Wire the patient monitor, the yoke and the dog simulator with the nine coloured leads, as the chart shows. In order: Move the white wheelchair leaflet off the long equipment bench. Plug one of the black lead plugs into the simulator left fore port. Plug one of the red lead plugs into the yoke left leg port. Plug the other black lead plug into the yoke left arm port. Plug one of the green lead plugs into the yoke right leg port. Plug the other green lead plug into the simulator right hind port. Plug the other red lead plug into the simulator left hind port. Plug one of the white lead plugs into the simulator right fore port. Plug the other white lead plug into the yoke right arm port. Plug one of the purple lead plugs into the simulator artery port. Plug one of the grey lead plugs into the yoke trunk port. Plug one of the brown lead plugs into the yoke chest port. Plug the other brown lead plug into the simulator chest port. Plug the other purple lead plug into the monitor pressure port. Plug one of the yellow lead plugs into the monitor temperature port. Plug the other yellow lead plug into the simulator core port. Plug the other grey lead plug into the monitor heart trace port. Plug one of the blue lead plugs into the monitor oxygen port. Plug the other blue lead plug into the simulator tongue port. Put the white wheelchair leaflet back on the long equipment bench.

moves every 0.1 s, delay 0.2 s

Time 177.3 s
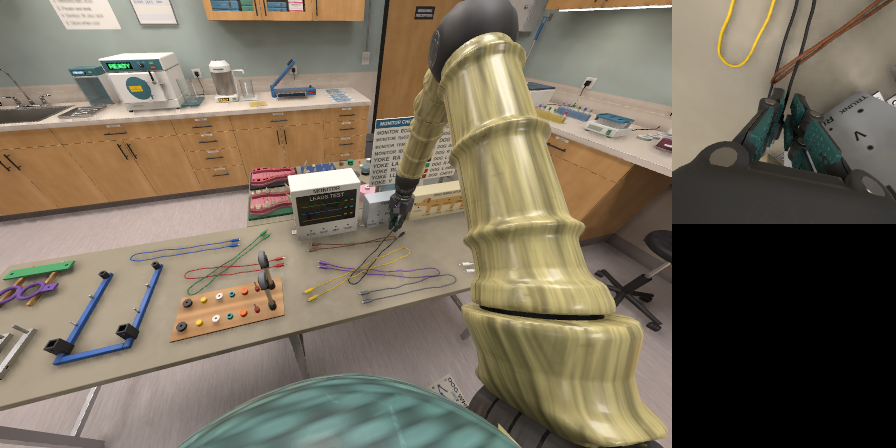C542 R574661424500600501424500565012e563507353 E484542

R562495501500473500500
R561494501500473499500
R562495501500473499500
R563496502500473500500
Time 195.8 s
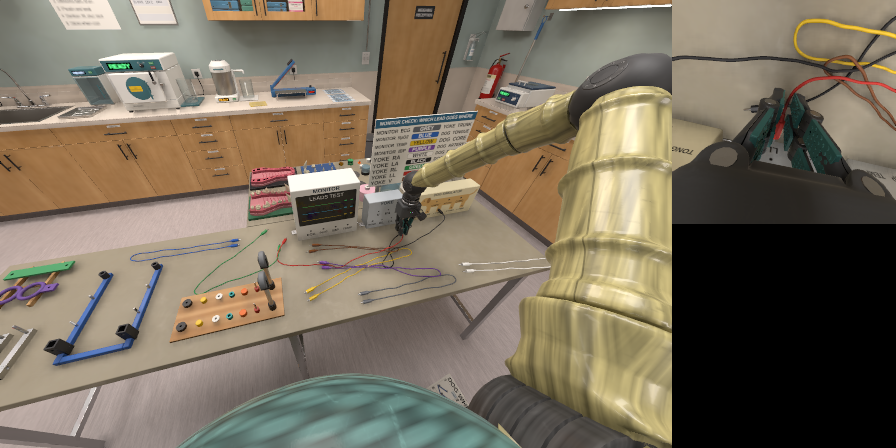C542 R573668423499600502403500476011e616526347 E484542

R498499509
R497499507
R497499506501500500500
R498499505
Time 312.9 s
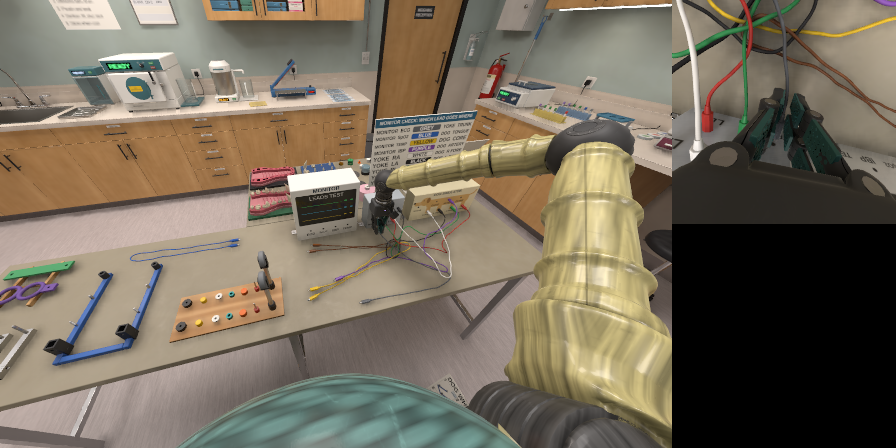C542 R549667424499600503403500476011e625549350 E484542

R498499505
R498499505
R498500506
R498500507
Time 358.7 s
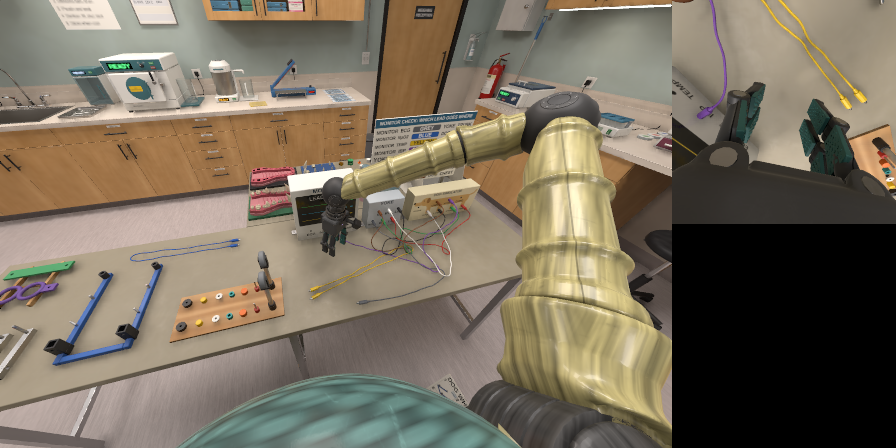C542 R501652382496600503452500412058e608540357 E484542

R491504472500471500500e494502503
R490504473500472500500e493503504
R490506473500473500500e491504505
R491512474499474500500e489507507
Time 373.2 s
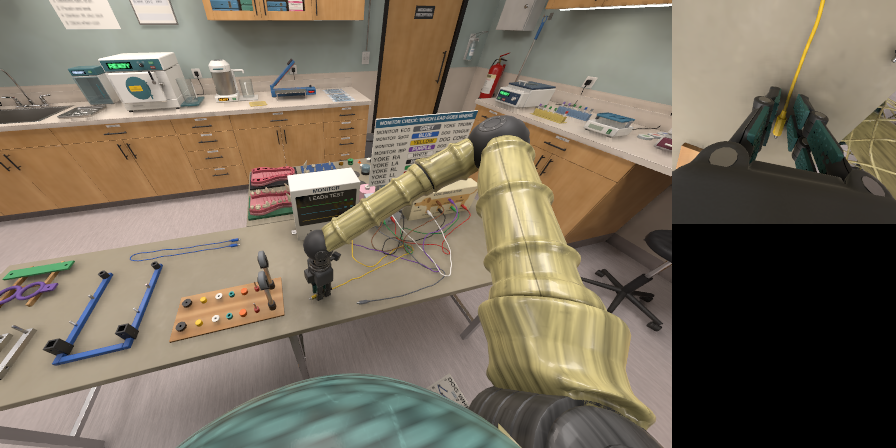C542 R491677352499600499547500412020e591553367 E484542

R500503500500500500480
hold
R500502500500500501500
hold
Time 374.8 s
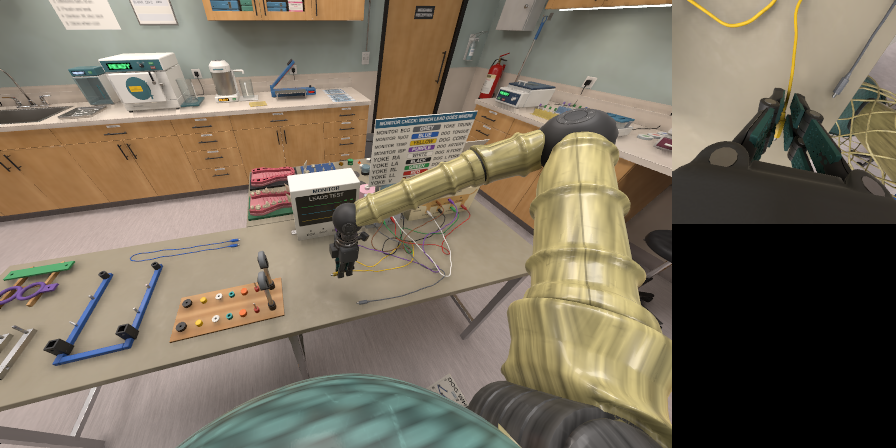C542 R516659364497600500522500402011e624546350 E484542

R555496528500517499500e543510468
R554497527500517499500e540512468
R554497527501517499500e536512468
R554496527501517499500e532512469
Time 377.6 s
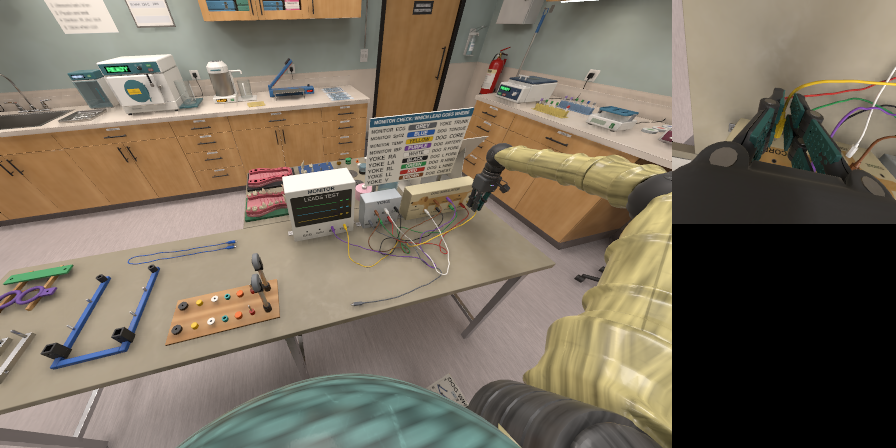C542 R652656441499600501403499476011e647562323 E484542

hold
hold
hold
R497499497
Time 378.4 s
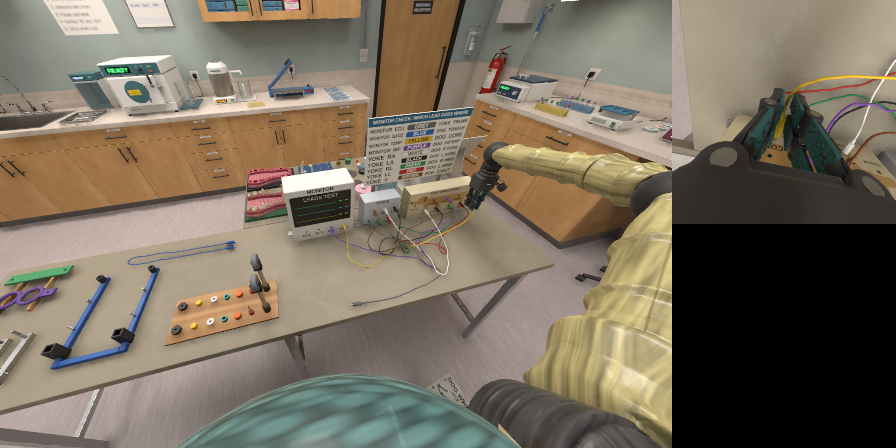C542 R650654441500600502403500476011e648561322 E484542

hold
hold
R497501503
R494501511
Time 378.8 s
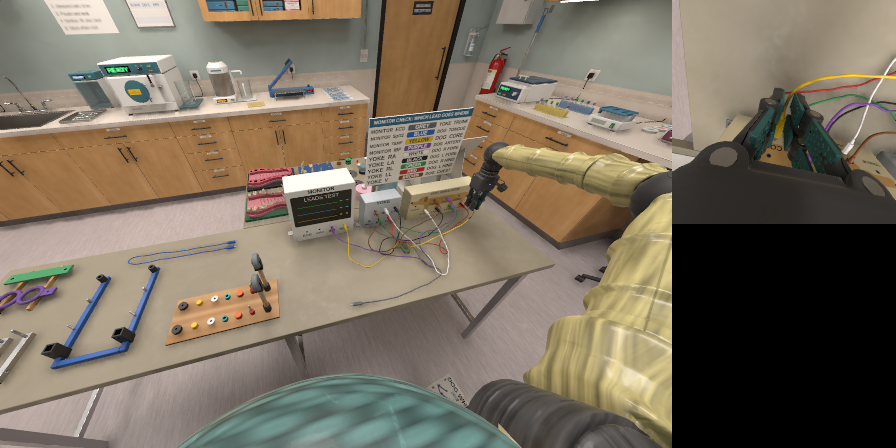C542 R651654441500600502403500476011e649561323 E484542

R493501515
R494501513
R496500509
R497500505
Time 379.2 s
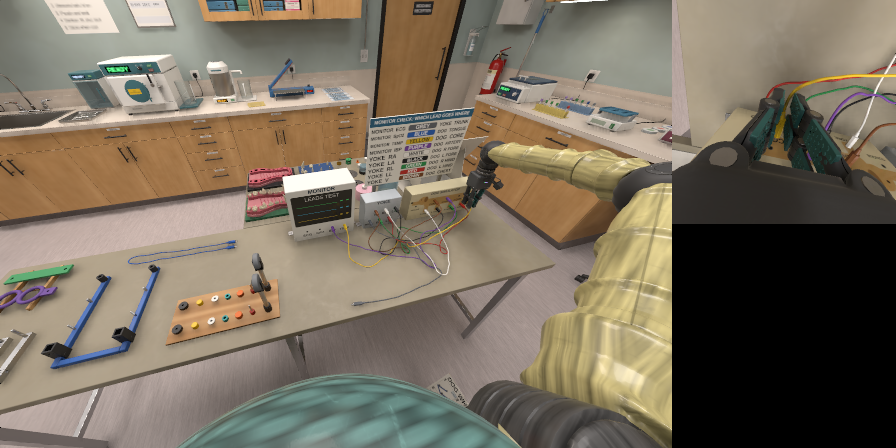C542 R649655447499600501403500476011e644561329 E484542

R497500505
R498501504
R499501504
R499500503
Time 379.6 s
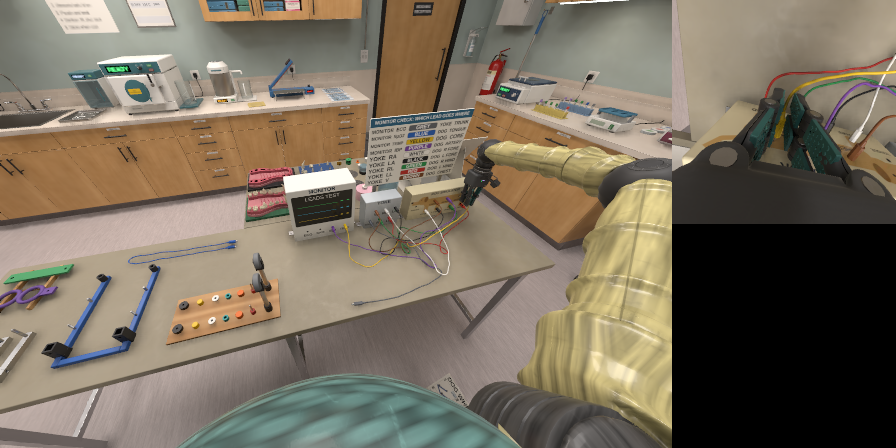C542 R649655450500600501403500475011e642561332 E484542

R497500504501500500500
R496499505
R496499505
R496499506
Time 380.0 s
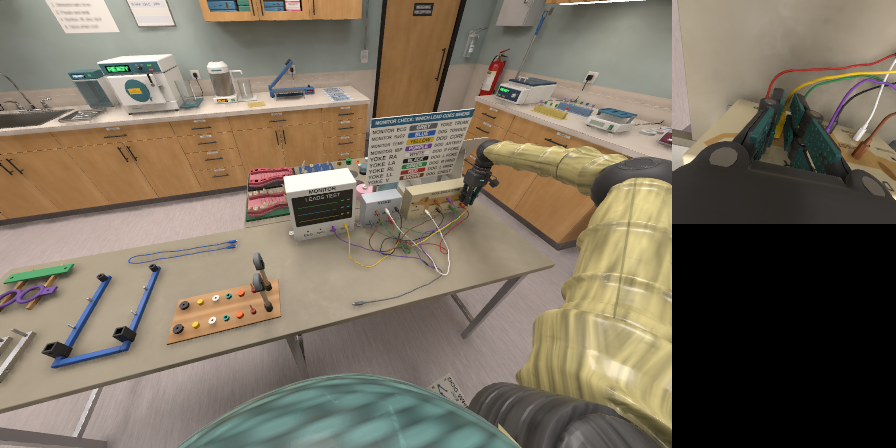C542 R650655452500600501403500476011e640562335 E484542

R496499505502500500500
hold
R497499503
hold
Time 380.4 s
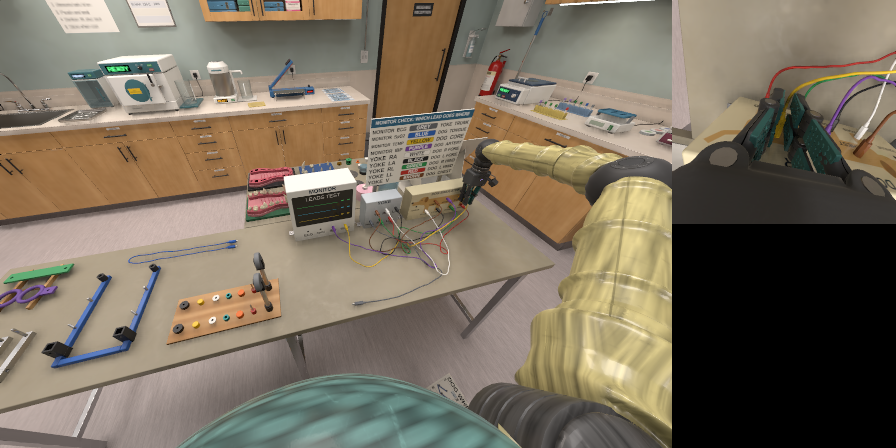C542 R650655453500600501403500476011e640562336 E484542

hold
R496499504
R496499505
R496499506
hold
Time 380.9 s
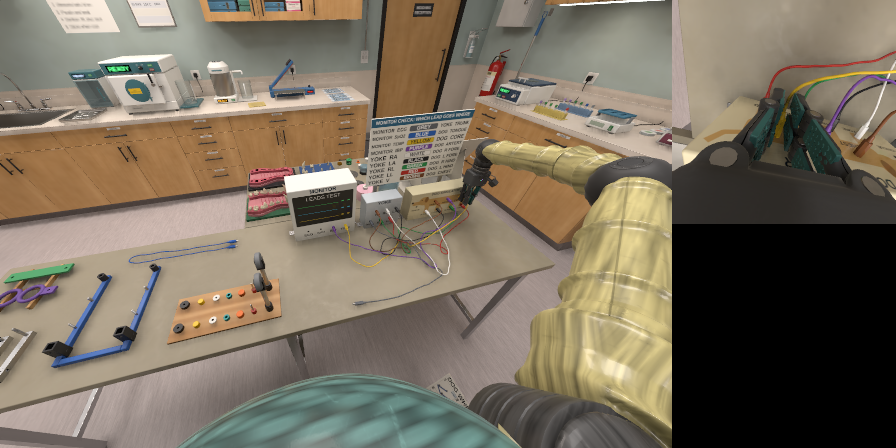C542 R650655454500600502403500476011e640562336 E484542

R497499503
R498499498501500500500
R498499497e503508499
R498499497500499501511
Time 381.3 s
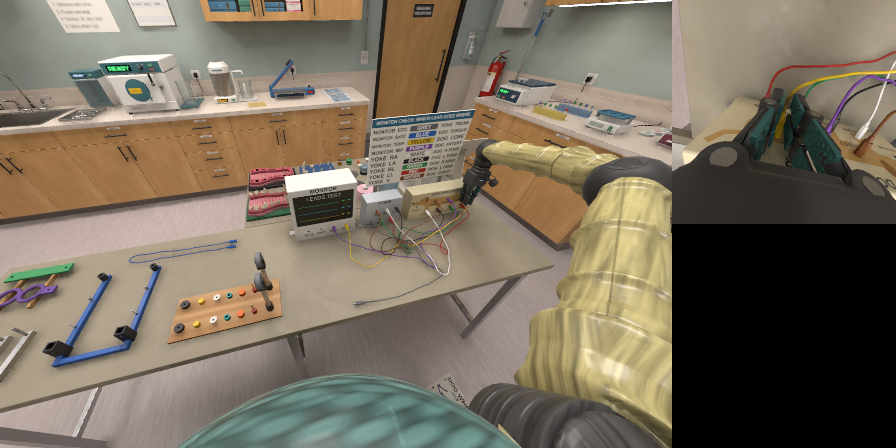C542 R651655454500600501403501476011e641562336 E484542

hold
R498499497500500500500
hold
R498498497
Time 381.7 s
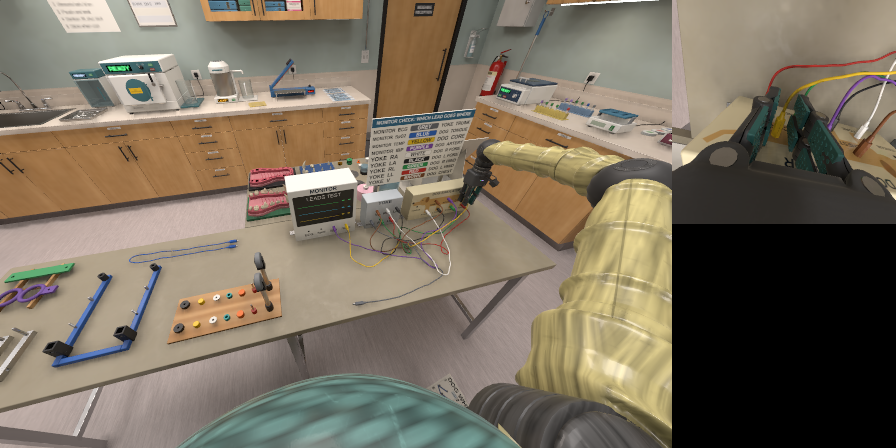C542 R650655453499600502403500476022e641562334 E484542

hold
hold
R497499499
hold
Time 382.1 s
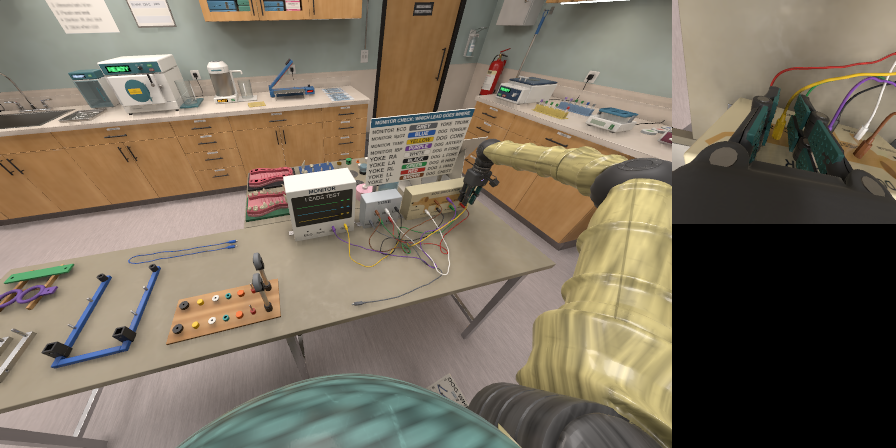C542 R649655452500600502403500476022e640562333 E484542

R497500499
R497500500
R498500500
hold
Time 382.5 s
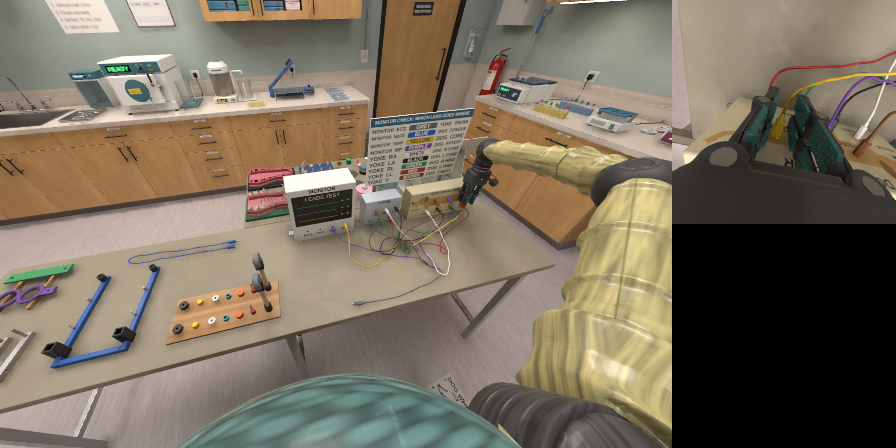C542 R649655452500600502403500476022e640562334 E484542

hold
R500495498
R500489495
R503481484
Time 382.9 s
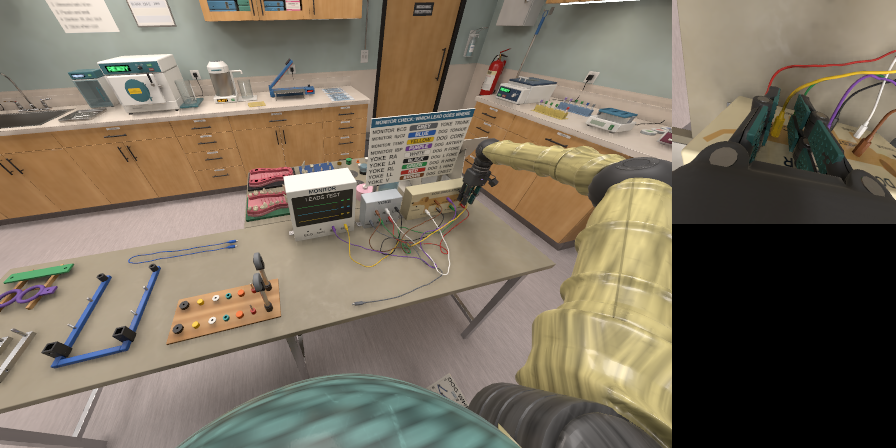C542 R649654453500600502403500476022e641562334 E484542

R503476471500499500536
R490481459500494500500e531500465
R472490454500488500500e533508460
R459499455499485501500e527512466
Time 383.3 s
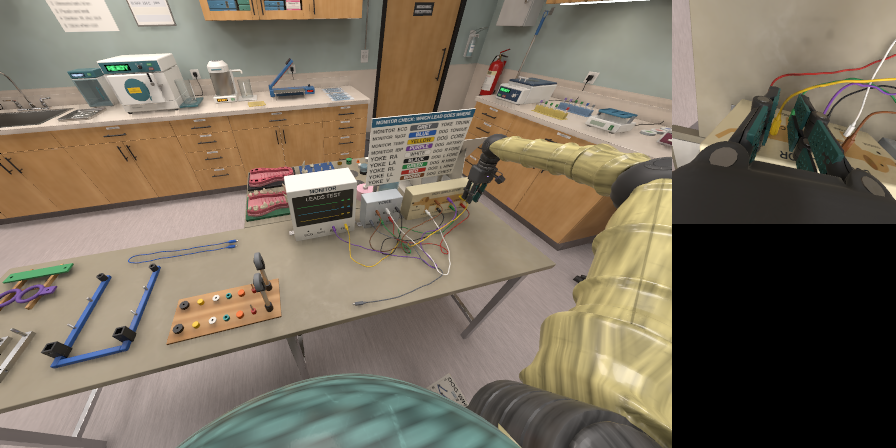C542 R651646444500600502403501475026e651558322 E484542

R453504458499484501500e520514474
R450506459499483500500e516515478
R449506459499482500500
R450505459499482501500
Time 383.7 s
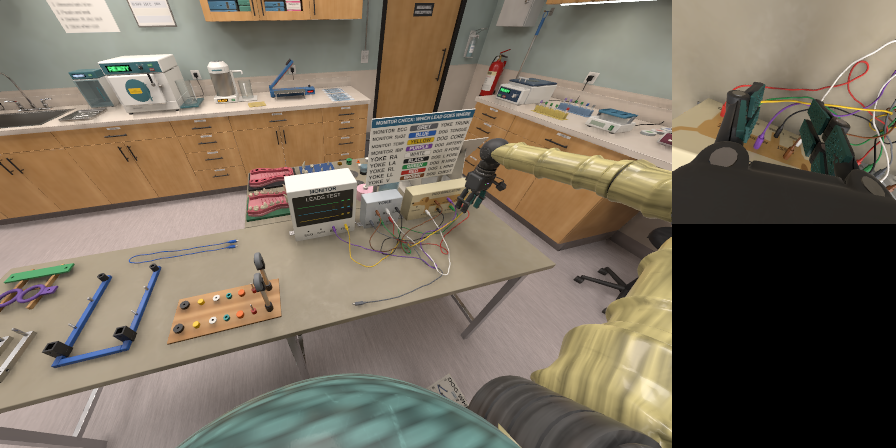C542 R633645426500600503411501454058e661563308 E484542

R450505459499483501500
R449506459499483501500
R448506460499483501500
R449506460499482501500
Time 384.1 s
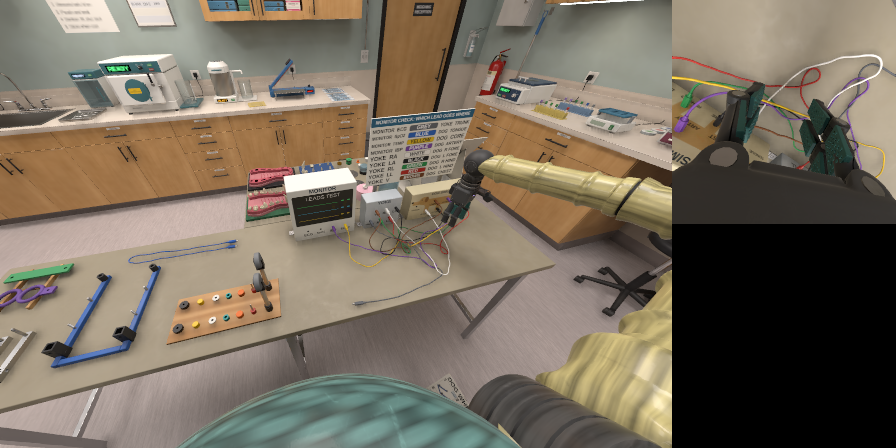C542 R609647406499600503429501430058e666567301 E484542

R451506460500482501500
R452507460500483501500
R453507461499483501500
R453508461499483502500e498501504
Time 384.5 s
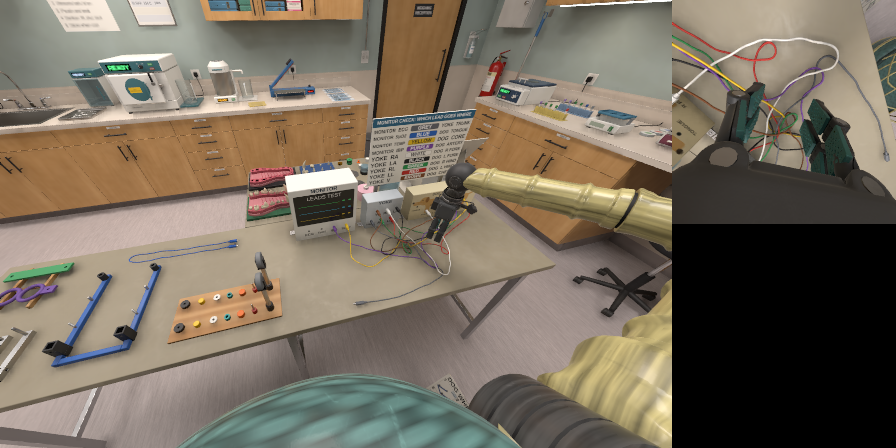C542 R592649392498600503446502416058e669568300 E484542

R455508461499483502500e496498507
R456508461499483501500e492492514
R454506461499482501500e487487520
R450505460499482501500e483484525
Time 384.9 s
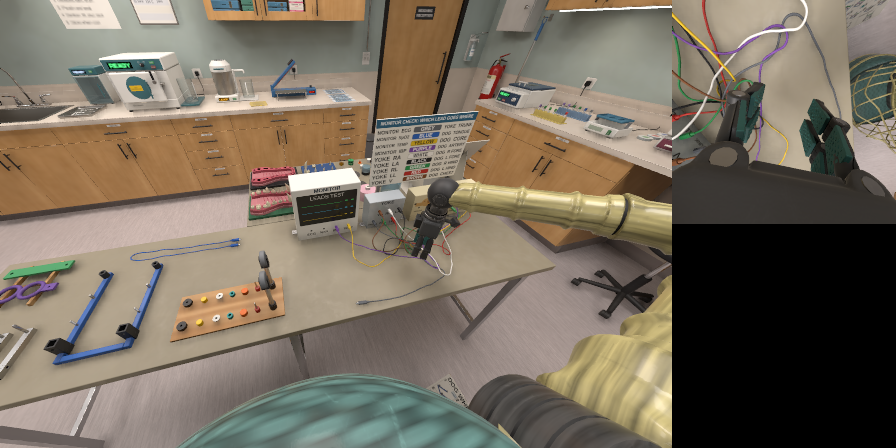C542 R574651376497600502469501405058e669566305 E484542

R448504459499483501500e481482528
R448504459499483501500
R451506460499483501500
R458513465499485501500
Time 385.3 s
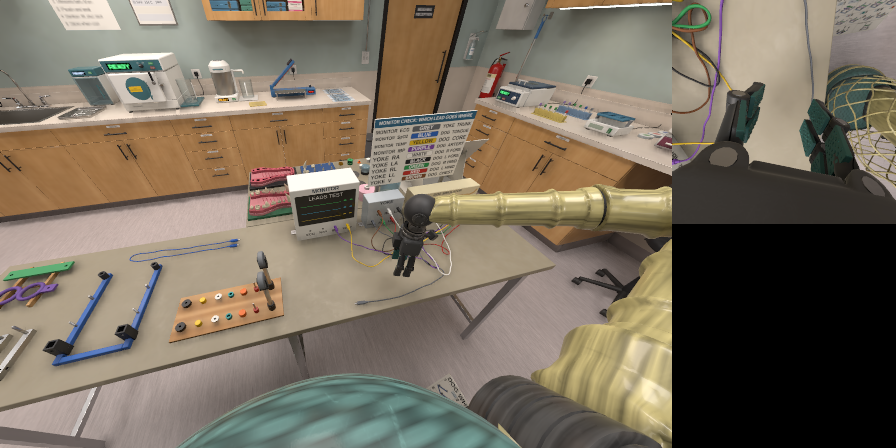C542 R552653358496600501495500400058e659557318 E484542

R466521471499488501500e468493536
R479524483500492501500
R492522494
R499514499
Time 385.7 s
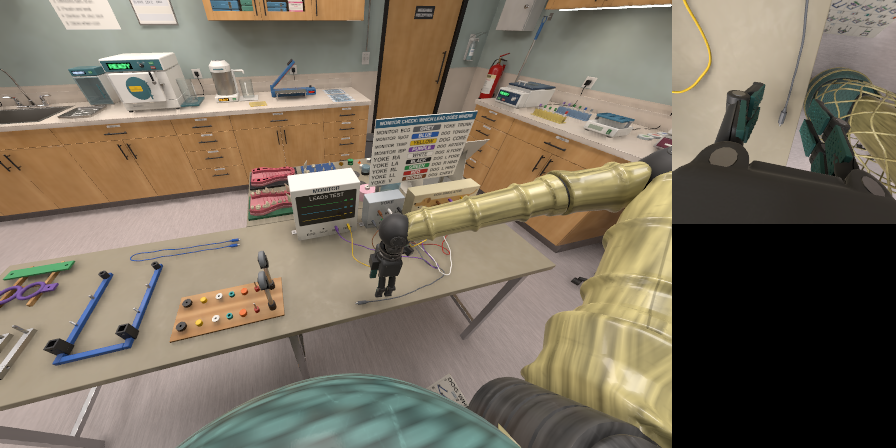C542 R536660345496600500515500401058e647553333 E484542

hold
hold
hold
hold
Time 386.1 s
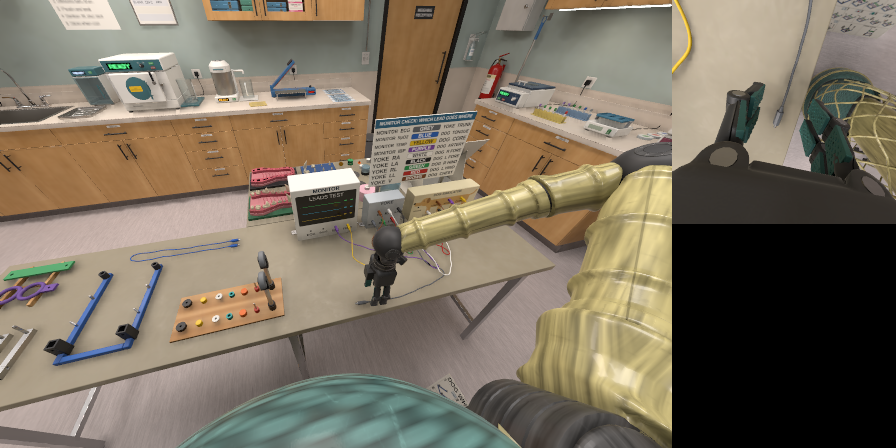C542 R535665344495600500516500401058e645554334 E484542

hold
R501500500
R502501500
hold
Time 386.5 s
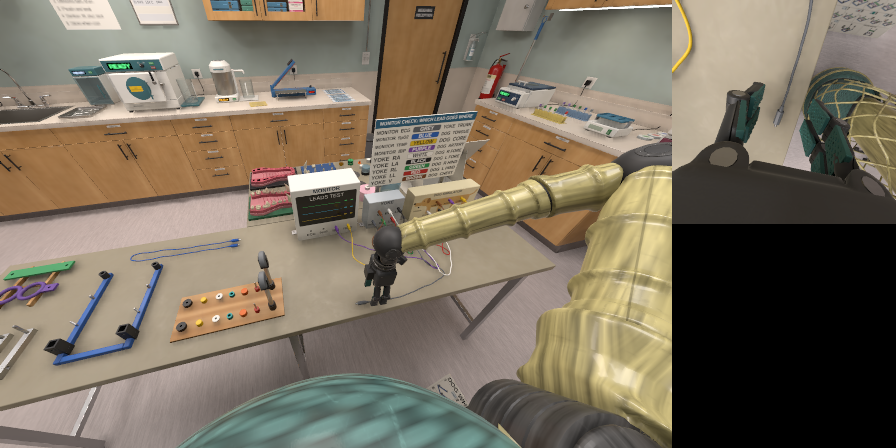C542 R535665344495600500516500401058e646554334 E484542

R500500500
hold
hold
R497505499500502500462
R495512499500504500500
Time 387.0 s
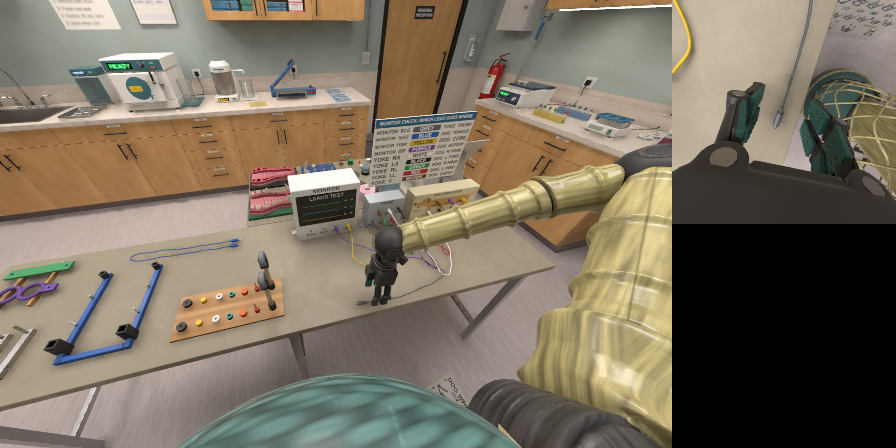C542 R536665344495600500516500401058e646554334 E484542

R494515499500504500500
R495514498500504500500
R497514498e495508507
R499514499
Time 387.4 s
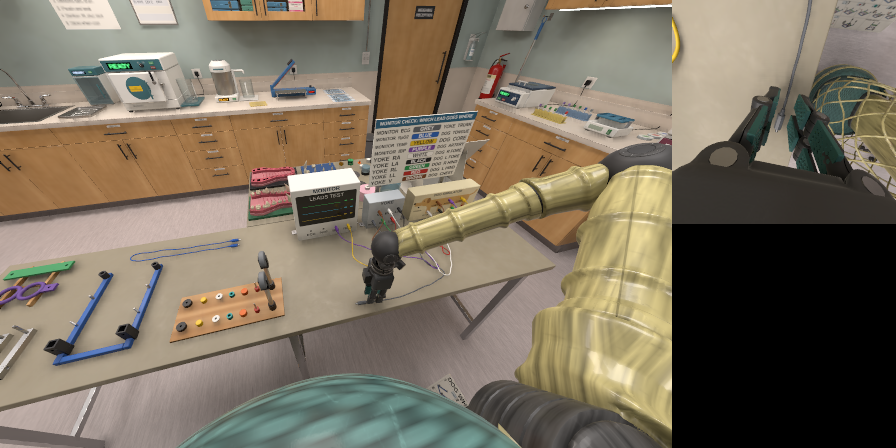C542 R534671344495600500510500401020e642556338 E484542

R500512500
R500509500
R499506500
R499504500
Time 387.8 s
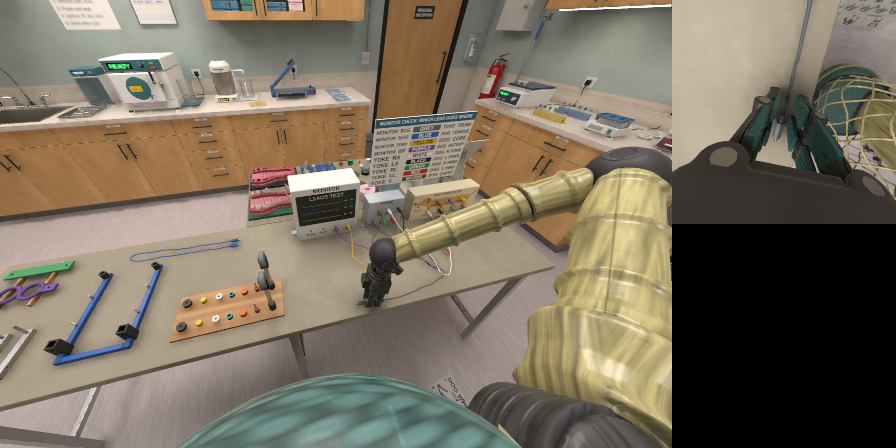C542 R534676344495600500510500400020e641559340 E484542

hold
R499504500500500501480
R499504500500500501500
hold
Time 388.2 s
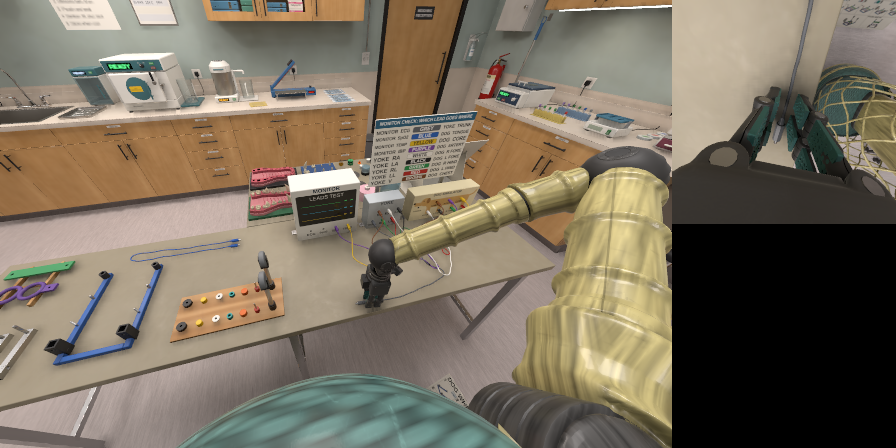C542 R534677344496600499510500400018e640558341 E484542

hold
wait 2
R500498500
R500491500
R499475500500501500500e507491491
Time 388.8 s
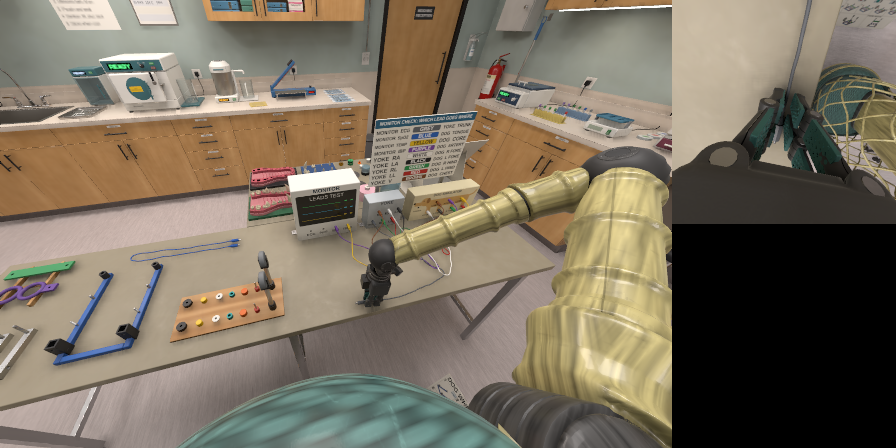C542 R534677344496600499510500400011e640558341 E484542

R496462503500503500500e508485489
R484463514500513500500e494482501
R472473525500523500500e474482517
R464486532499528500500e464485526
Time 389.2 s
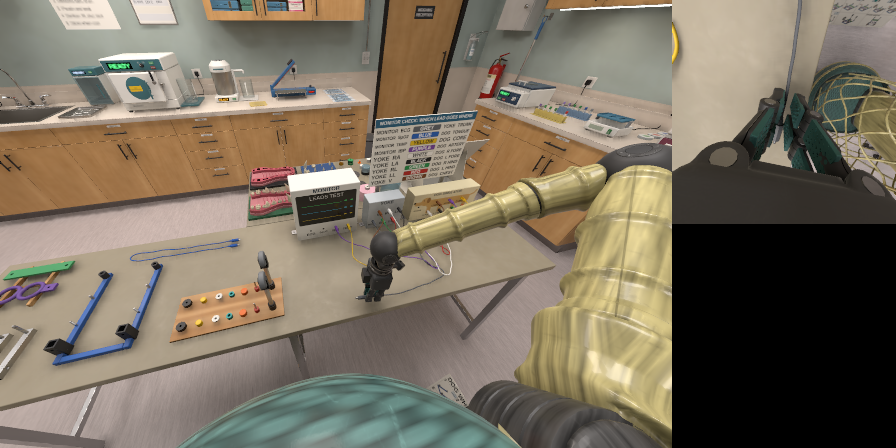C542 R532665345495600500505501400011e642553338 E484542

R464493533499529500500e463490526
R465496531500530500500e463493525
R465496532501530501500e462495523
R463496533501530501500e463493521
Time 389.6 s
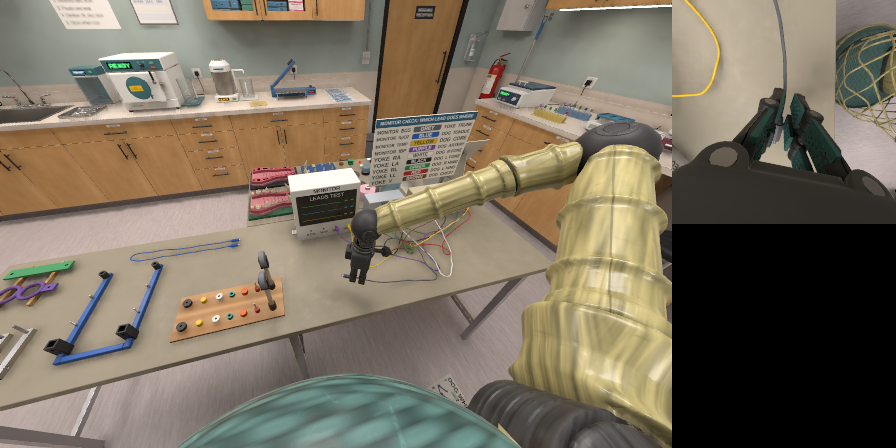C542 R518659359496600501464499407011e626547349 E484542

R464496532501530500500e462495520
R465496532501529500500e462496518
R465497532501529501500e463496516
R464498533500530501500e460500516
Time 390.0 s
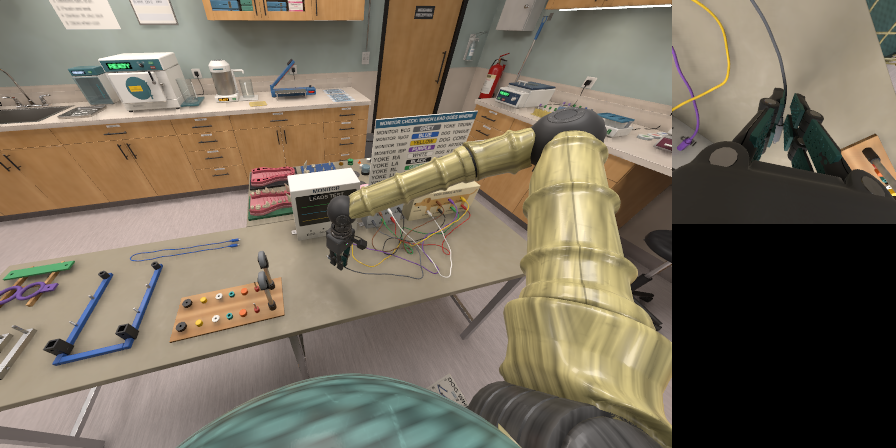C542 R503658373497600503426500432011e609545358 E484542

R465501535501528500500e462501515
R472511534501521500500e466509514
R482520530501512501500
R491521523501505501500
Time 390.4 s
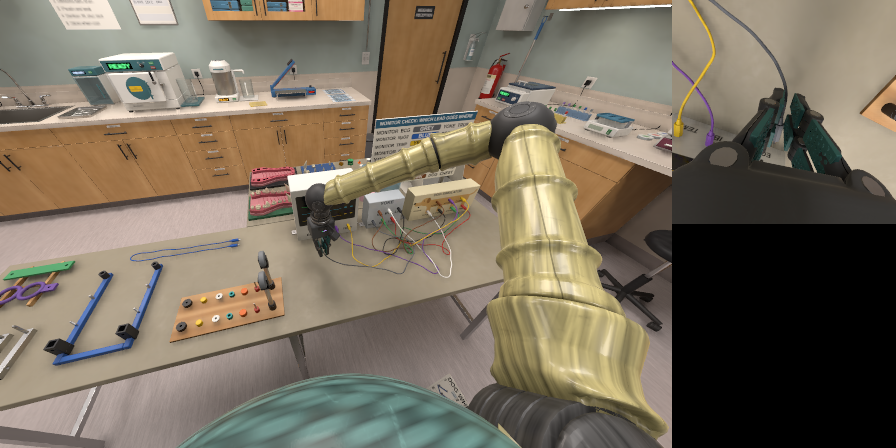C542 R487658388499600504405500469011e592546365 E484542

R496517516
R499510508
hold
hold
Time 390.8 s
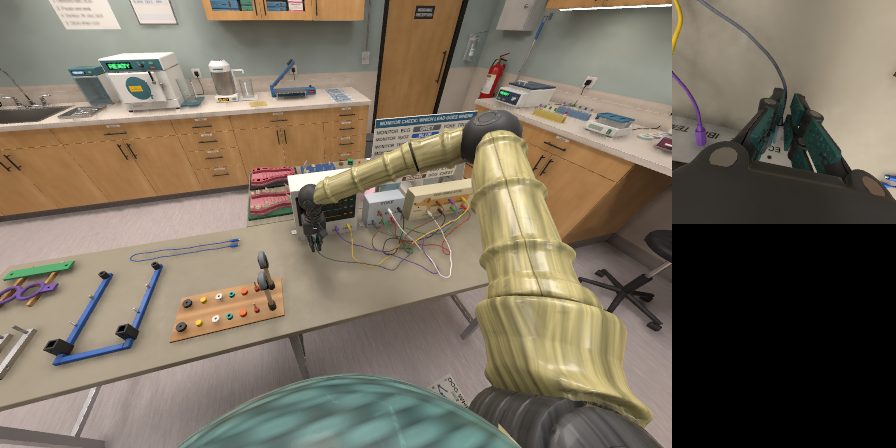C542 R483666397499600504403500476011e586551368 E484542

hold
R496499507
R493499514e493506503
R494499515
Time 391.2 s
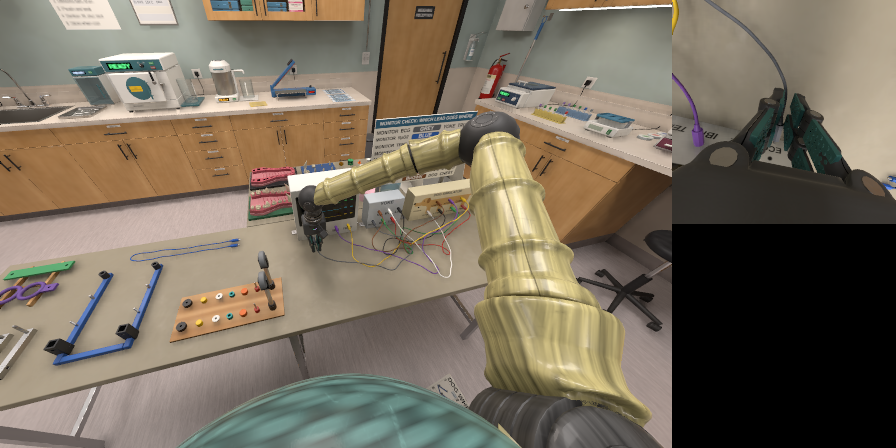C542 R483666398499600505403500476011e586551368 E484542

R496500513
R497500509
R498500506
R499500505
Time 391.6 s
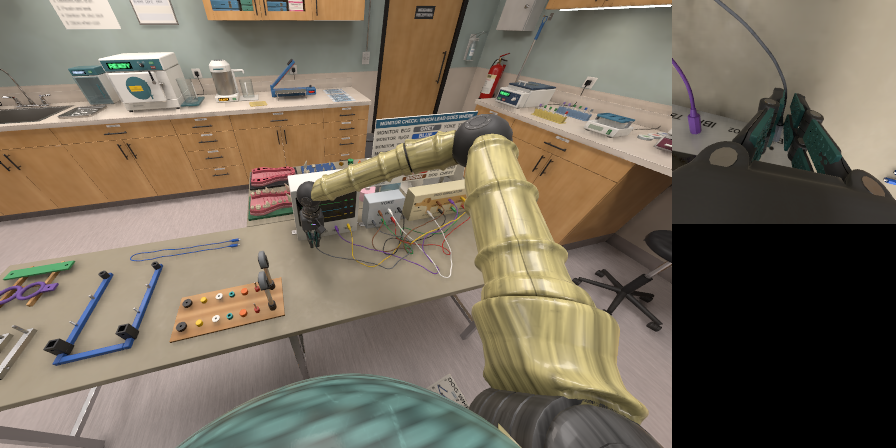C542 R481666404499600505403500476011e583552369 E484542

R499499504
R499499504
R499500504
R499500503
